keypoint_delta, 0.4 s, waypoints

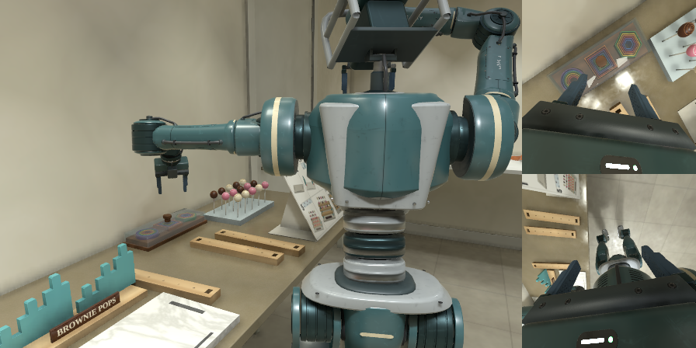R 293 26 1108, 0 100 0, 98 0 -17, 110. L -318 343 1351, -10 92 38, 96 0 27, 75. Base. Camera 527, 0 21 98, 100 2 0

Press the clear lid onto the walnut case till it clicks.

done
